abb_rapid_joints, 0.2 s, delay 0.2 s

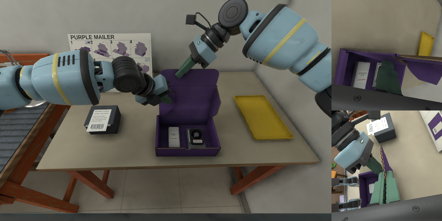R joints 110 25 -75 69 115 -77 -45, 589 -47 271, -8 64 -76, 99 0 -10, 2. L joints 111 28 -96 99 77 -46 81, 556 -8 173, 33 -54 -77, -1 -82 57, 0. Torso joints 443. Base. Head 0 49. Camera 171 0 553, 66 0 -75, 0 -100 0
T_ROB_R: MoveAbsJ [109.5,24.9,-75.2,69.2,115.3,-77.4,-45.1], vmax, fine, tool0;
T_ROB_R: g_MoveTo 2.0;
T_ROB_L: MoveAbsJ [111.2,28.1,-96.0,98.8,77.4,-45.6,81.3], vmax, fine, tool0;
T_ROB_L: g_MoveTo 0.0;
Set_torso [442.9];
Set_base [0.0,0.0,0.0];
Set_head [0.0,48.6];

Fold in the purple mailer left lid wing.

T_ROB_R: MoveAbsJ [109.1,24.8,-75.3,68.9,115.4,-77.5,-45.4], vmax, fine, tool0;
T_ROB_R: g_MoveTo 0.0;
T_ROB_L: MoveAbsJ [109.3,39.9,-94.9,110.4,86.3,-42.4,74.8], vmax, fine, tool0;
T_ROB_L: g_MoveTo 0.1;
Set_base [0.0,-0.2,0.0];
